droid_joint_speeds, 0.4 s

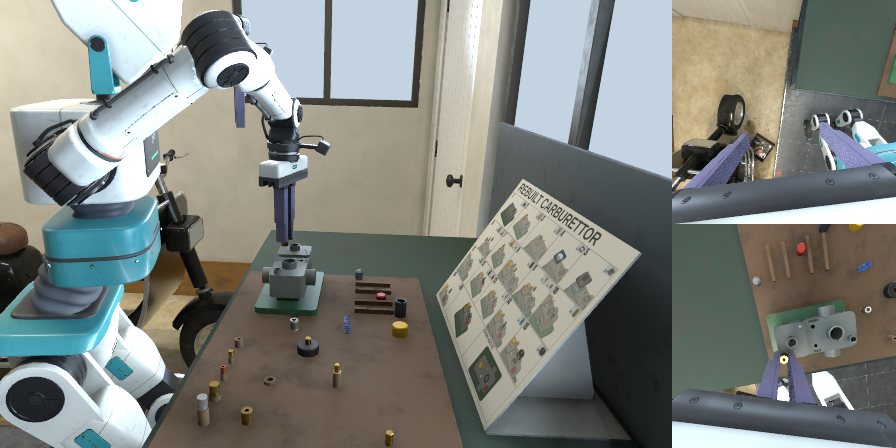R joints 129 18 -122 104 -56 67 104, 410 -66 120, 0 0 -100, -58 -81 0, 14. L joints 169 66 -136 98 -59 115 -153, 337 413 317, 0 0 -100, 0 -100 0, 128. Torso joints 299. Base. Camera 293 -1062 455, 21 93 -29, 98 -22 2

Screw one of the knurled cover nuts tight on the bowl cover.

[0.24, -0.16, -0.30, 0.00, 0.30, -0.23, 1.73, 0.77, 0.00, 0.00, 0.00, 0.00, 0.00, 0.00, 0.00, 0.00, 0.001, 0.000, 0.000, 0.000]
